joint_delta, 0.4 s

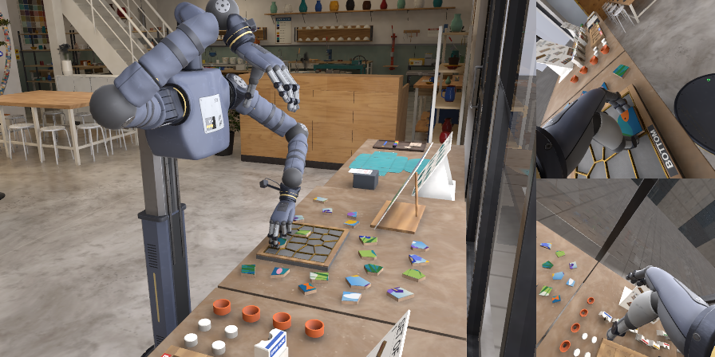R joints 108 69 -65 108 -94 99 -142, 479 -340 557, 0 0 -100, 100 0 0, 96, tips 15 -12 123, 21 106 124, 4 106 125, -13 107 122, -28 104 102. L joints 44 42 -90 110 58 -39 -20, 332 43 34, 0 0 -100, -4 100 0, 52, tips 15 -12 125, 24 -78 126, 6 -79 126, -10 -42 57, -21 -41 52. Torso joints 832. Camera 895 -1270 696, -40 87 -29, 91 41 -1

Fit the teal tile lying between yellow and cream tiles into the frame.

L500500500500500500500510t500504500i500493500m500494500r500501501l500501501
